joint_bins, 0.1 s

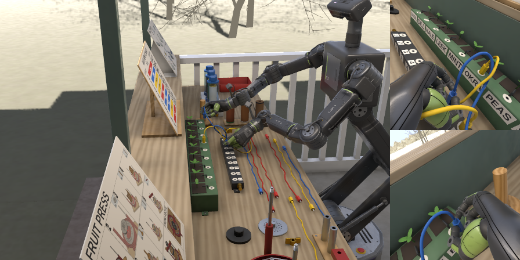R joints 58 32 -79 83 -2 -60 155, 680 -161 105, 72 44 -54, 52 -85 0, 1, tips 16 37 105, 19 61 108, 6 45 62, -10 44 55, -22 42 50. L joints 43 15 -71 86 -18 -85 156, 600 68 61, 77 -29 -56, -35 -94 0, 1, tips 17 -36 106, 18 -58 109, 7 -45 62, -10 -43 55, -22 -43 50. Torso joints 401. Base. Camera 814 1810 886, -4 -92 -40, -100 5 -2

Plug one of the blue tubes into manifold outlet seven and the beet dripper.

128 123 131 121 128 130 125 0 128 128 128 128 128 128 128 128 128 128 128 128 128 128 128 128 126 126 125 125 127 127 0 128 128 128 128 128 128 128 128 128 128 128 128 128 128 128 127 128 128 128
